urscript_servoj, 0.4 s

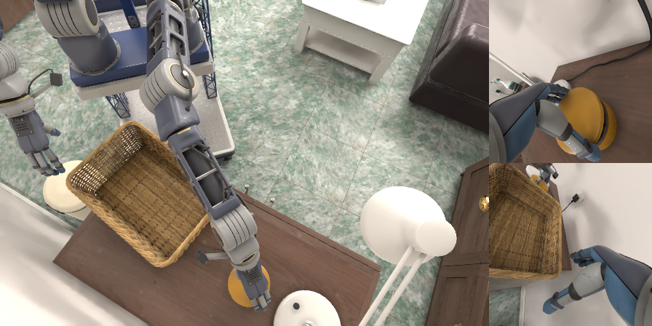R joints 10 3 -9 139 77 12 -92, 574 -214 208, 0 0 -100, 100 0 0, 81, tips 13 -10 103, 18 89 104, 3 90 105, -11 90 102. L joints -13 78 -45 40 53 34 -7, 982 136 67, 5 -3 -100, -98 -21 -4, 81, tips 12 20 98, 18 -94 102, 4 -95 102, -10 -91 102. Torso joints 527. Camera 966 108 828, -36 14 -92, 29 96 3
servoj([0.1689, 0.0505, -0.1656, 2.4236, 1.3397, 0.2112, -1.6011]) # right
rq_move(0) # right
set_thumb([0.013, -0.010, 0.103]) # right
set_index([0.018, 0.089, 0.104]) # right
set_middle([0.003, 0.090, 0.105]) # right
set_ring([-0.011, 0.090, 0.102]) # right
servoj([-0.2336, 1.3621, -0.7916, 0.6944, 0.9332, 0.6020, -0.1146]) # left
rq_move(0) # left
set_thumb([0.012, 0.020, 0.098]) # left
set_index([0.018, -0.094, 0.102]) # left
set_middle([0.004, -0.095, 0.102]) # left
set_ring([-0.010, -0.091, 0.102]) # left
set_torso([0.527])

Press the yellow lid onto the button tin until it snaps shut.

servoj([-0.2323, 1.4099, -0.8562, 0.6085, 0.8862, 0.6503, -0.0323]) # left
set_thumb([0.012, 0.017, 0.100]) # left
set_index([0.017, -0.088, 0.104]) # left
set_middle([0.003, -0.095, 0.102]) # left
set_ring([-0.011, -0.089, 0.103]) # left
